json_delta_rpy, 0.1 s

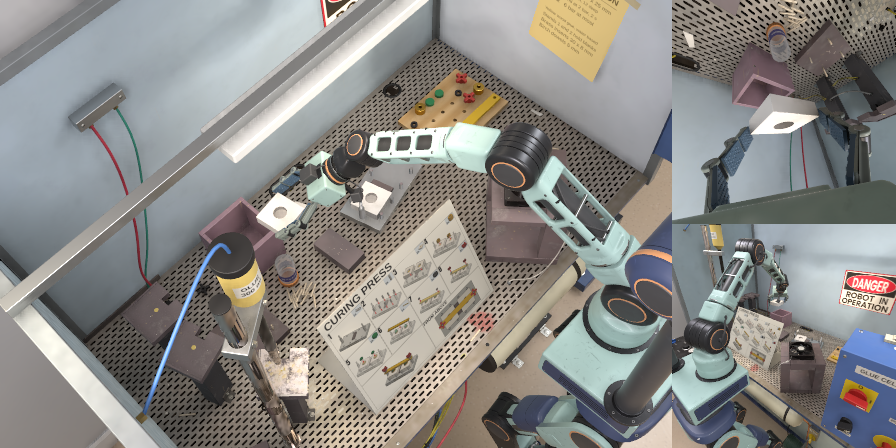R 721 301 274, 46 57 -68, -78 63 1, 111. Base. Camera -108 760 1746, 42 -30 -86, -70 -71 -9

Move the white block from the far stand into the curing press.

{"arm": {"grip": 0.73}, "base": {"forward": 0.3, "left": -16.5, "turn_left": 0.0}}
